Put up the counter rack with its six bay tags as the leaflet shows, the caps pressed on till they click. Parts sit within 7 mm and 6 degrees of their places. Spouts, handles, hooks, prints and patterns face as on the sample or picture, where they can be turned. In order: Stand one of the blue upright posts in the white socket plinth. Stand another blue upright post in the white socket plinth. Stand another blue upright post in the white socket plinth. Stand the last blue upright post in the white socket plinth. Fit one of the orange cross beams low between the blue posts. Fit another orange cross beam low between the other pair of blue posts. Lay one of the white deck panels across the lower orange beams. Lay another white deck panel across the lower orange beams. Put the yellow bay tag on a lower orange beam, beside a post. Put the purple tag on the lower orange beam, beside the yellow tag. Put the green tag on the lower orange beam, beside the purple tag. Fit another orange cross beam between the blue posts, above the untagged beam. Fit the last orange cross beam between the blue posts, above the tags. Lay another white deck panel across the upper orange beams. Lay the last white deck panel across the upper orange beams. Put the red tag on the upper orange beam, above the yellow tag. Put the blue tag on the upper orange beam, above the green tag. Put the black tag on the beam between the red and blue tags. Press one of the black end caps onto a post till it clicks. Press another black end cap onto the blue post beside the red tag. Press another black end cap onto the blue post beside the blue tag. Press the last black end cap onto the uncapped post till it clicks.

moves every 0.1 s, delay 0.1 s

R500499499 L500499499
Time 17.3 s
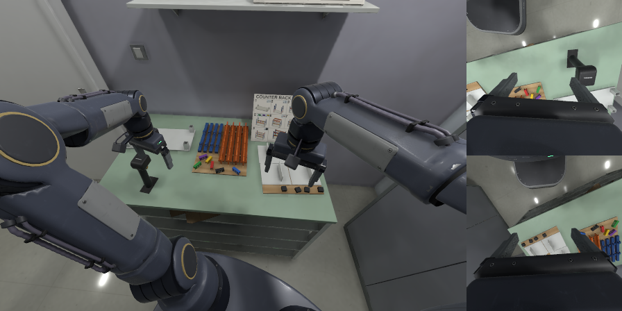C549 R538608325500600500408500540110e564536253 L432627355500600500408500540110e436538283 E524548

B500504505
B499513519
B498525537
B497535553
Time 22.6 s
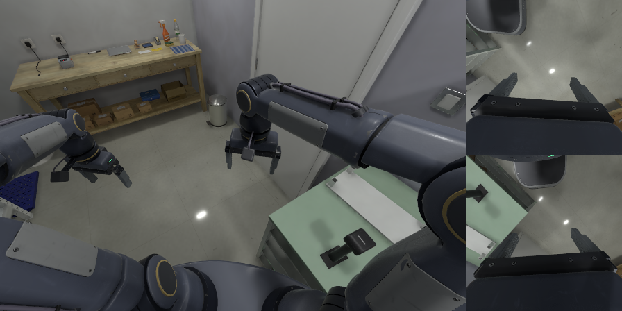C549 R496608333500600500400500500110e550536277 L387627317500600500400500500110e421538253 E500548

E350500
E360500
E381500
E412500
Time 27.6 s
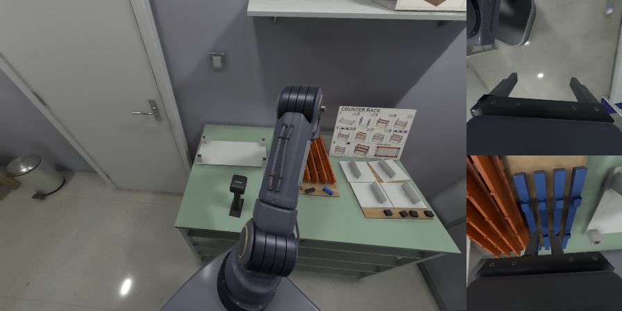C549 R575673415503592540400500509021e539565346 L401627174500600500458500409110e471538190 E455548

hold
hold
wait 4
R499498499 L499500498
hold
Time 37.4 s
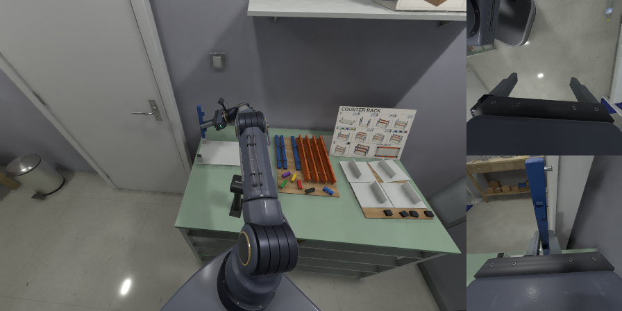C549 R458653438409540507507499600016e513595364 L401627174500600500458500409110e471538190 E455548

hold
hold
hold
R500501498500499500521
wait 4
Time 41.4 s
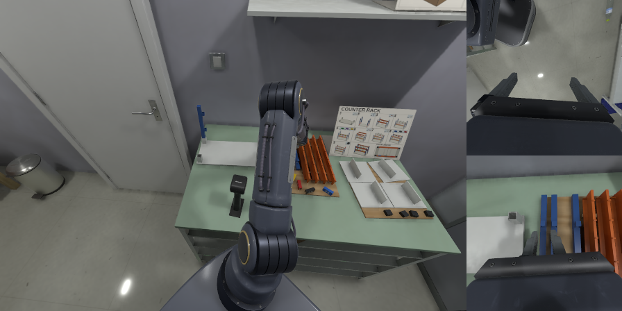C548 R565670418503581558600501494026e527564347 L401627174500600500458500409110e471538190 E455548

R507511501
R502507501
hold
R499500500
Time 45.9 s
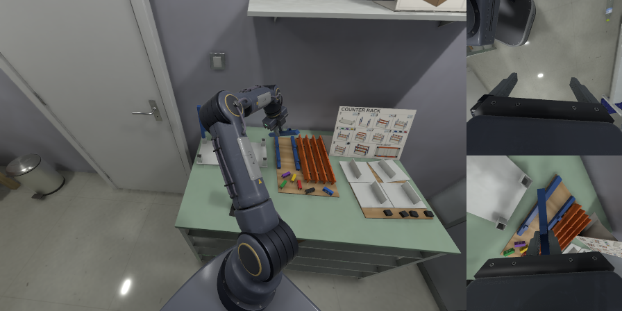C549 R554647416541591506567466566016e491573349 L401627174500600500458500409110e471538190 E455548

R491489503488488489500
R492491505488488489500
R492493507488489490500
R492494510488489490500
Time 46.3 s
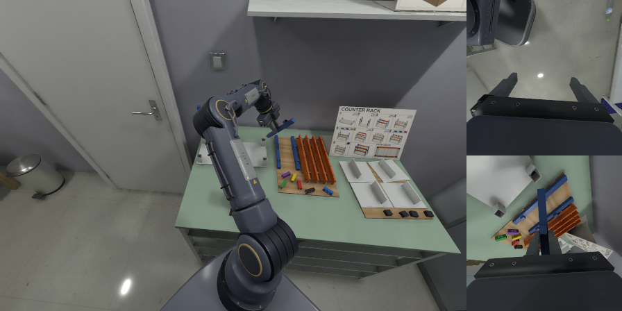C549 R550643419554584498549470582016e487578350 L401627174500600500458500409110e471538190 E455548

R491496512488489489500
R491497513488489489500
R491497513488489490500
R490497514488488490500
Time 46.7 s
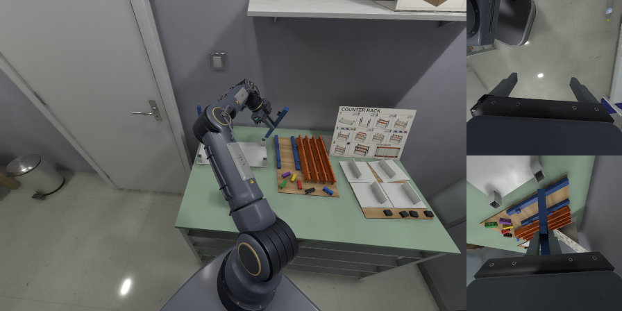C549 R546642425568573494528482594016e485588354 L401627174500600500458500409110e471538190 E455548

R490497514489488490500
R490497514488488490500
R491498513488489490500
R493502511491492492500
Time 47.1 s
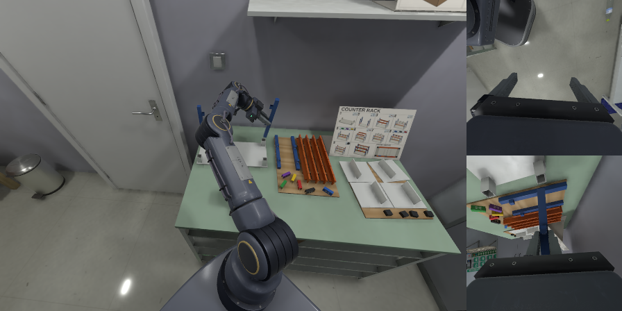C549 R542642431579561494510496599016e485597357 L401627174500600500458500409110e471538190 E455548

R495507508494494494500
R498510503497497497500
R499509500
R500505499
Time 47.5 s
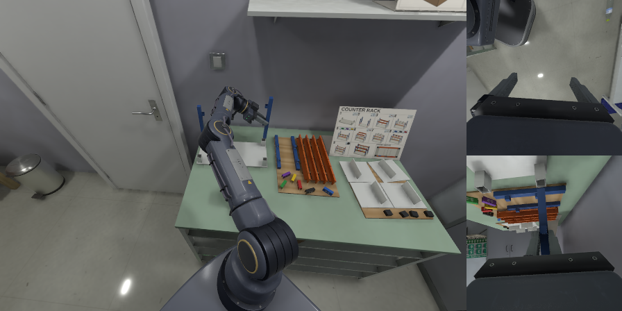C549 R541646433582557495506499600016e486602358 L401627174500600500458500409110e471538190 E455548

hold
hold
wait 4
R500500499
R500501499
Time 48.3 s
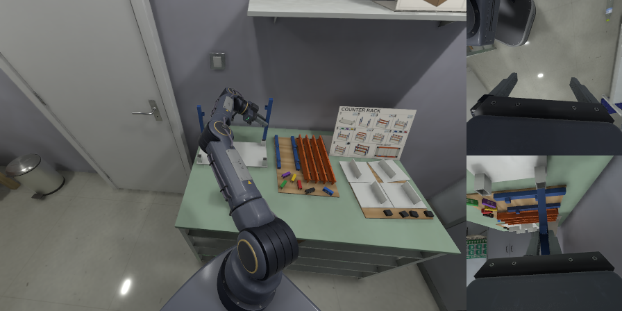C549 R541646433582557495506499600016e486603358 L401627174500600500458500409110e471538190 E455548

R500504500
R500507500
R500511499
R500513499
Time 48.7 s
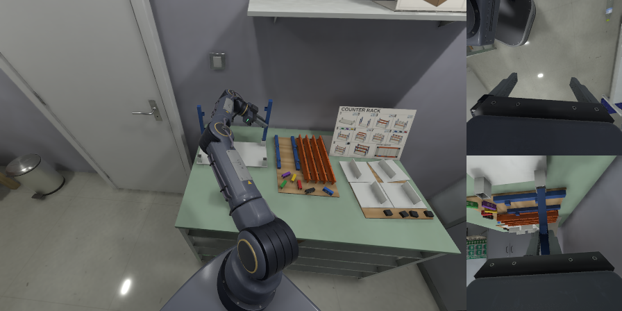C549 R541650433582557495506499600016e486604359 L401627174500600500458500409110e471538190 E455548

R501514499
R501514499
R501513499
R500512499500500499500
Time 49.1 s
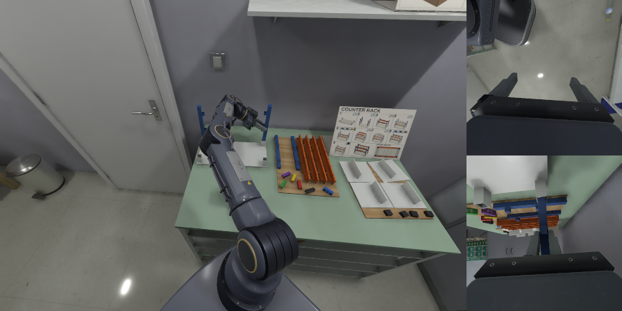C549 R541657433582558495506499600016e486608359 L401627174500600500458500409110e471538190 E455548

R500509499
R500505499
R501501499
hold
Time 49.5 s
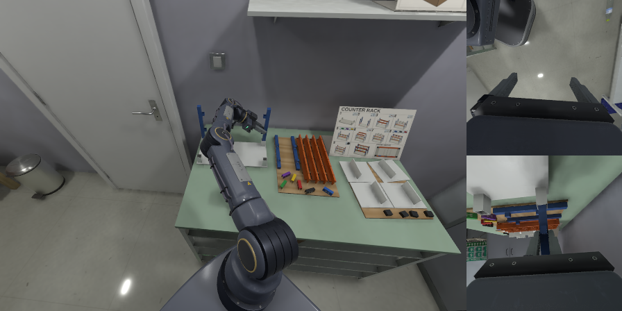C549 R541659433582557495506499600016e486610360 L401627174500600500458500409110e471538190 E455548

hold
hold
hold
R501500499500500500521
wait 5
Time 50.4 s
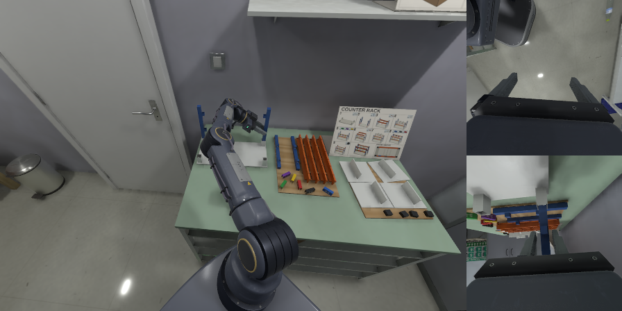C549 R541659433582557495506499600037e486610360 L401627174500600500458500409110e471538190 E455548

R498497499
R496493500
R491487500
R486480500
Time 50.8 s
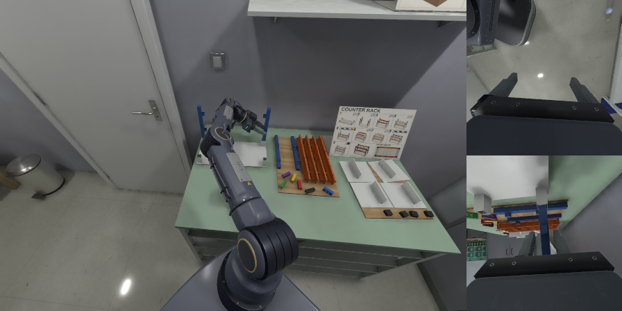C549 R540658433582557495506499600037e486609359 L401627174500600500458500409110e471538190 E455548

R483477500500498500500
R485479499499495501500
R490487497498491502500e479483486
R496494496498487502500
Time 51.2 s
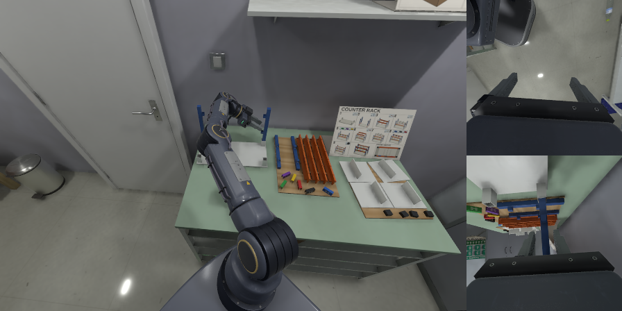C549 R533650433581558499501500600037e480603356 L401627174500600500458500409110e471538190 E455548

R499499495498484503500
R501502495497482504500
R502503495497482503500
R502503495497482503500
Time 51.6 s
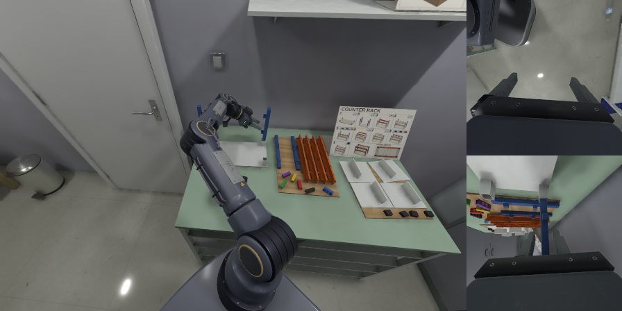C549 R533650432577562515478504597037e472592348 L401627174500600500458500409110e471538190 E455548

R501503494497482504500
R501503494497481504500
R501503494497481503500
R501503494497481503500
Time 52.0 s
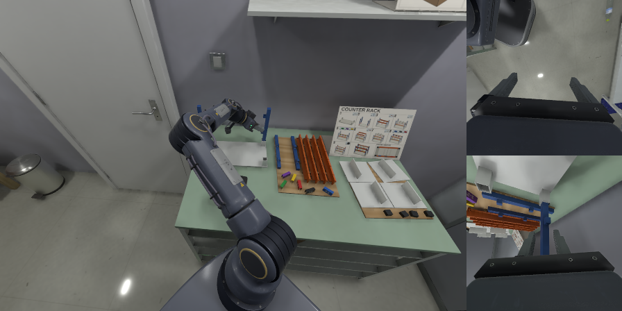C549 R533651430567567532452506587037e471581342 L401627174500600500458500409110e471538190 E455548

R501503494497482504500
R501503494497482504500
R501503494497482504500
R500504493497482504500
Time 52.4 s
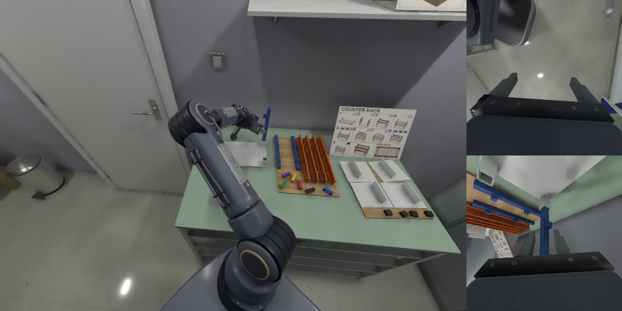C549 R534653427553571545430507571037e478569339 L401627174500600500458500409110e471538190 E455548

R500503493497482504500
R500503493497482504500
R501503492497482503500
R501504492497481503500
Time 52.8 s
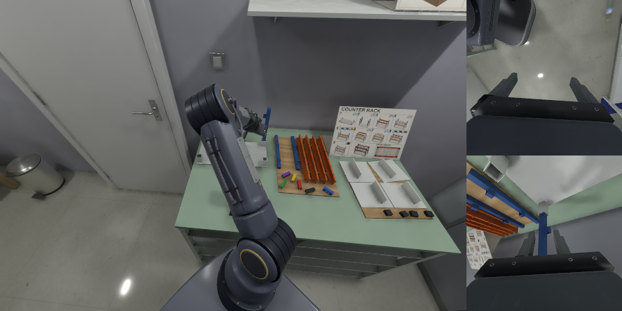C549 R533655425536576554413506550037e493558337 L401627174500600500458500409110e471538190 E455548

R500504492497482504500
R501503492497483504500
R505505491497483504500
R511508491498486503500
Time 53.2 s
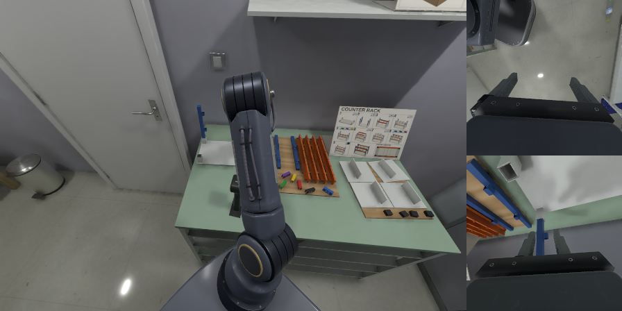C549 R534657422517580558403503525037e516552336 L401627174500600500458500409110e471538190 E455548

R519510490498489502500
R525514489498492502500
R534516488499495502500
R541520488500497501500
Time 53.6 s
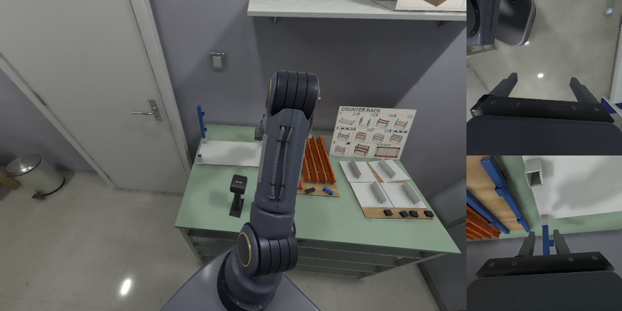C549 R542662418507582557401501510037e537553335 L401627174500600500458500409110e471538190 E455548

R540522490
R532522493
R520519497
R508514500
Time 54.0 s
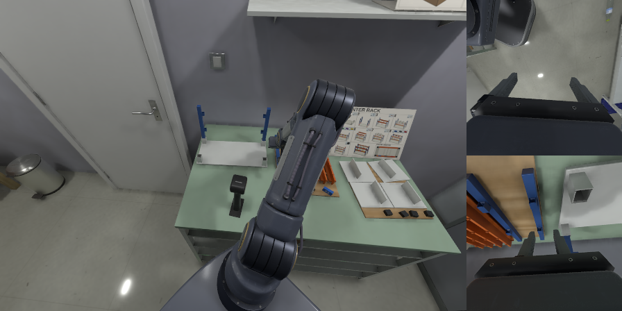C549 R558672414505582558400500509037e550560336 L401627174500600500458500409110e470538190 E455548

R501509501
R500503501
hold
hold
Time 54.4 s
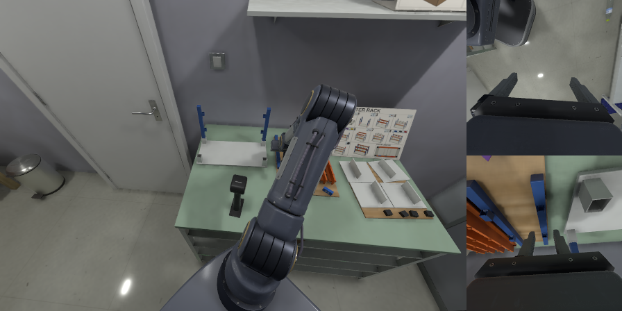C549 R558674415505582558400500509037e551562338 L401627174500600500458500409110e471538190 E455548

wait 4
R499499500
hold
hold
hold
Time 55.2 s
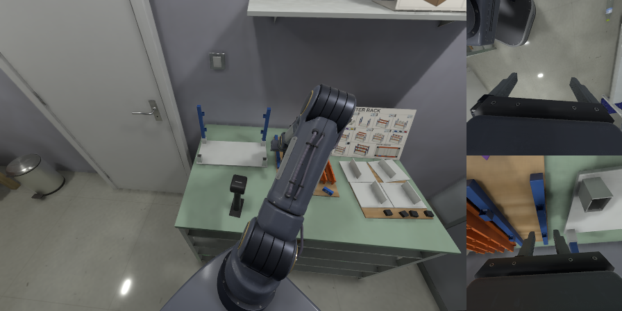C549 R558674415505582558400500509037e551562338 L401627174500600500458500409110e471538190 E455548

R500503501
R501507504
R501511507
R501513509
R501514509
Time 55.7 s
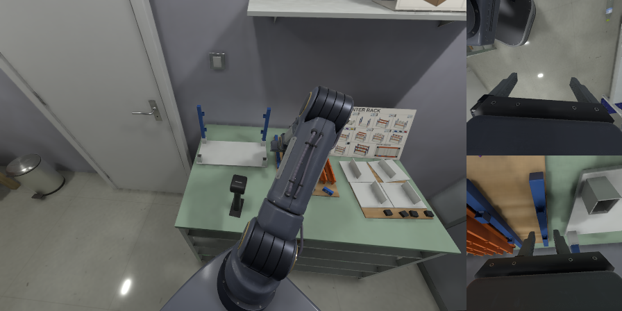C549 R558679418505582558400500509037e551566341 L401627174500600500458500409110e471538190 E455548

R501513509500500500463
R501509507
R500506504
hold
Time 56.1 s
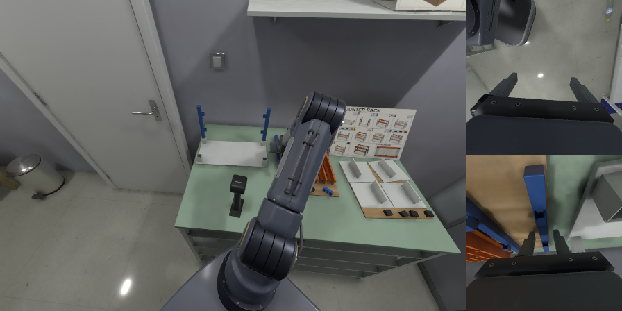C549 R559683421505582557400500509033e552570344 L401627174500600500458500409110e471538190 E455548

hold
hold
R500492500
R499484499
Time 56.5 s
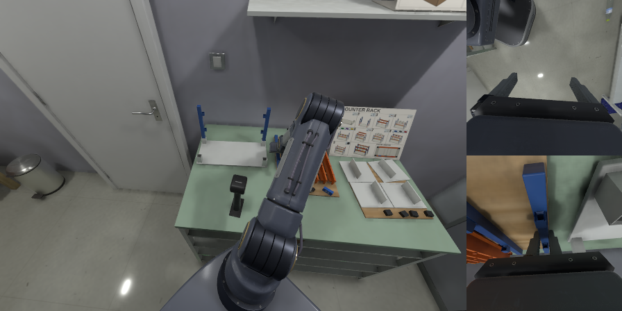C549 R559684421505582557400500509017e552570344 L401627174500600500458500409110e471538190 E455548

R497475497499501501500
R494470493498503503500
R488471486495506506500
R482474479492508509500
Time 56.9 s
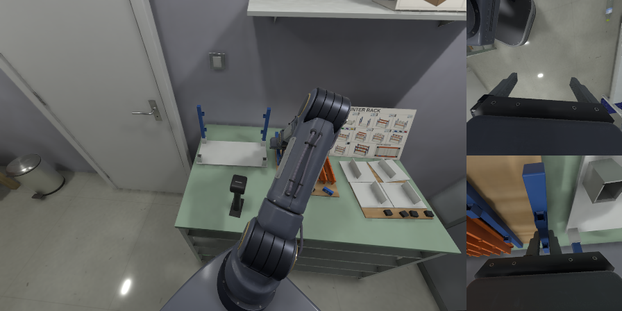C549 R557674419504583555401497512017e551562338 L401627174500600500458500409110e471538190 E455548

R478477476491510511500
R476478474490511512500
R476480474490511512500
R476479474490511513500
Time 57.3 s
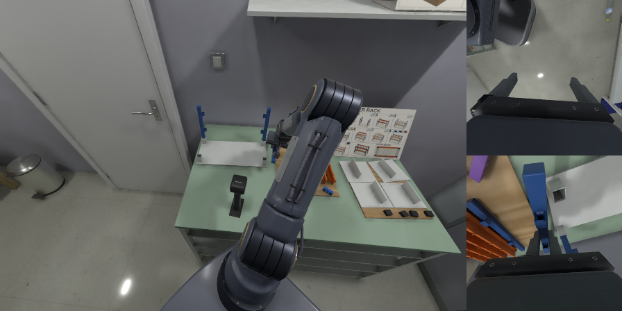C549 R548665409498590543405485527017e548553330 L401627174500600500458500409110e471538190 E455548

R475479473490511513500
R475479474490511512500
R473480477489511512500
R473483481489511512500
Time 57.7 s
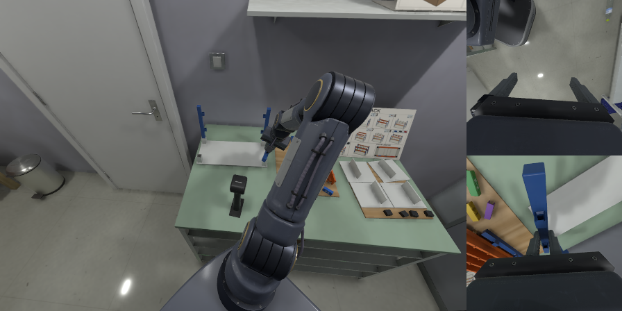C548 R538656398487594530415474545017e545547322 L401627174500600500458500409110e471538191 E455548

R471484486490511512500
R468485489490511513500
R466487493490511513500
R464489496490511512500
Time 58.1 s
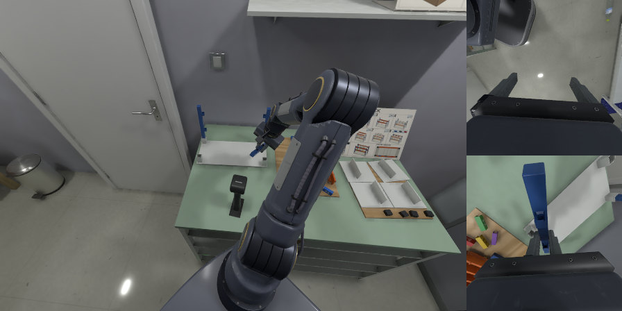C548 R525650393474595519429468563017e544546321 L401627174500600500458500409110e471538191 E455548

R464491501490511512500e502505509
R462492504490511512500
R461492505490511513500 L500500499
R459492506490511513500
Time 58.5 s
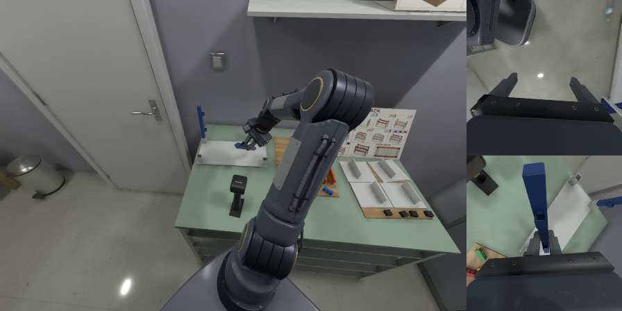C549 R509647393460591510446468578017e544549325 L401627174500600500458500409110e470538190 E455548

R461492506490511512500
R461492506490511512500
R460492506491511512500
R461492507491511512500
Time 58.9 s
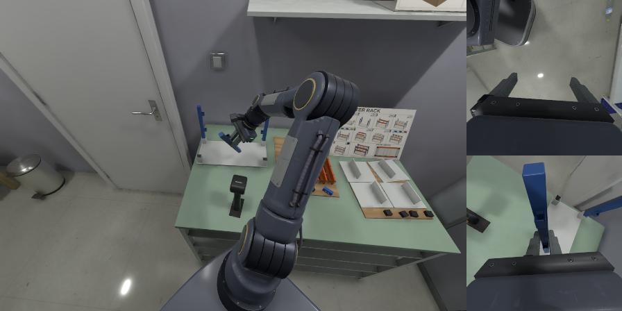C549 R492644396445584504466473590017e542552331 L401627174500600500458500409110e471538190 E455548

R461492507490511512500
R462492507490510512500
R461491507490511512500
R460491507490511513500
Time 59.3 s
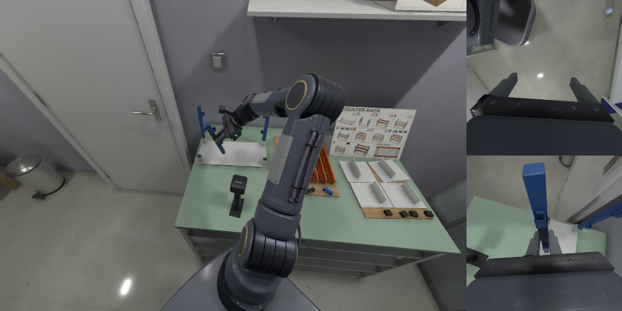C549 R476641399432574502484483597017e540556337 L401627174500600500458500409110e471538190 E455548

R462491507491511512500
R463492507491511512500e498513513
R471498506493509509500
R480505504495506507500
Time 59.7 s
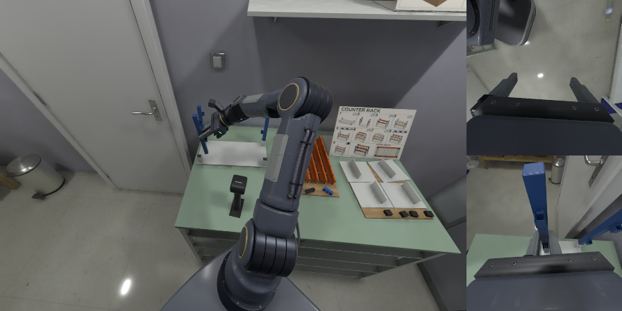C549 R459638403421561505503497600017e539561343 L401627174500600500458500409110e471538190 E455548

R489508502497503504500
R497509500
R501505499
hold
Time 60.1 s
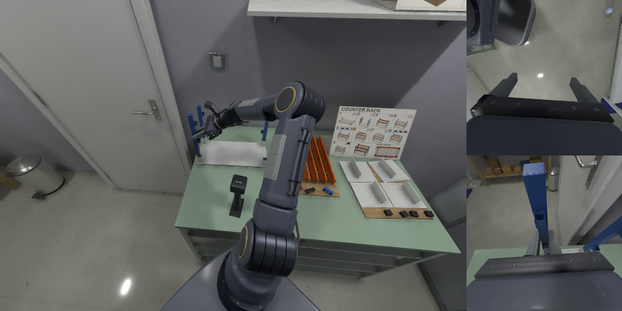C549 R456642403419558505506500600017e539564345 L401627174500600500458500409110e471538190 E455548

hold
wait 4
R500500500
hold
R500503500
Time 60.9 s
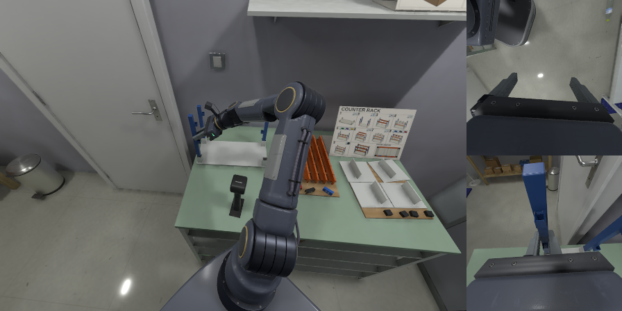C549 R456642404419558505506500600017e538565346 L401627174500600500458500409110e471538190 E455548

R501506500500500501500
R501510500
R500512499
R500514499
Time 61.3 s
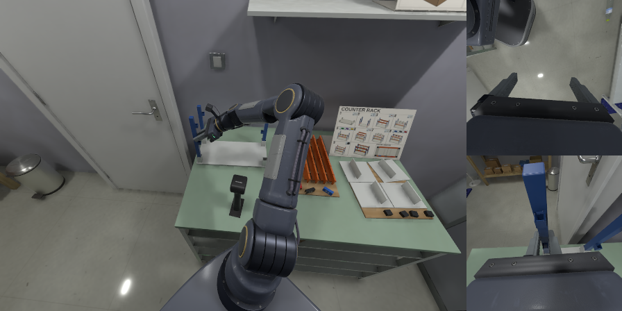C549 R456646404418557505506500600017e539567348 L401627174500600500458500409110e471538190 E455548

R500514499
R500513499
R500512499
R500509499
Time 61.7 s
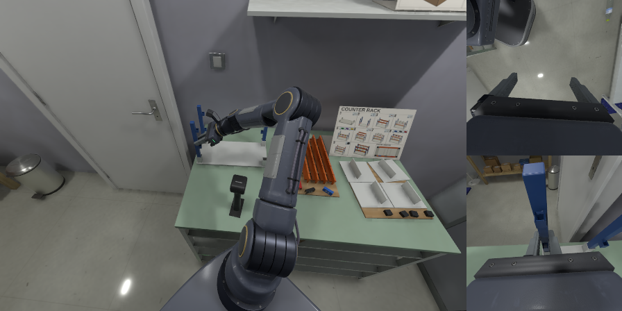C549 R456652404418558505506500600017e539571350 L401627174500600500458500409110e471538190 E455548

R500505500
hold
hold
hold
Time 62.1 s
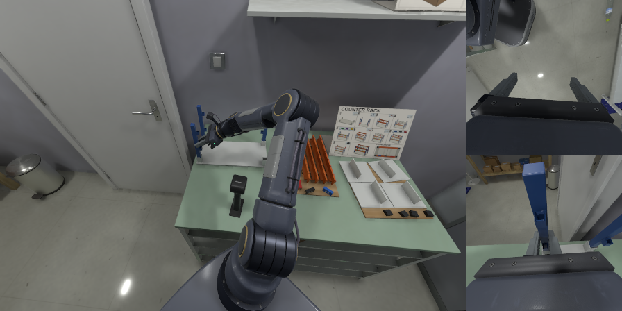C548 R456654404418557505506500600017e539572351 L401627174500600500458500409110e471538191 E455548

hold
hold
R500502499500500500521
hold
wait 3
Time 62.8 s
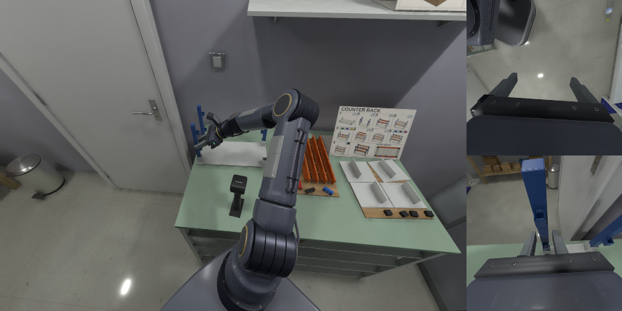C549 R456654404418557505506500600038e539572351 L401627174500600500458500409110e471538190 E455548

hold
R502497499
R506495499
R512491499
